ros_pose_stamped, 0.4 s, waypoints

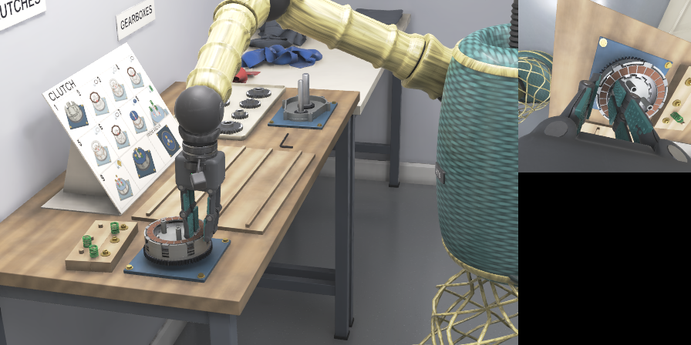R 711 185 74, 5 -2 -100, 93 -36 5, 25. Base. Camera 714 1639 793, -7 -92 -39, -100 9 -3
pose: {position: {x: 0.7108, y: 0.1848, z: 0.0741}, orientation: {x: 0.823, y: 0.567, z: 0.013, w: 0.022}}
gripper: {position: 0.0245}
base: {forward: 0.0000, left: 0.0000, turn_left: 0.000}

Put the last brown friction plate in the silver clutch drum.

pose: {position: {x: 0.7108, y: 0.1848, z: 0.0721}, orientation: {x: 0.823, y: 0.567, z: 0.013, w: 0.022}}
gripper: {position: 0.0347}
base: {forward: 0.0003, left: 0.0000, turn_left: 0.000}
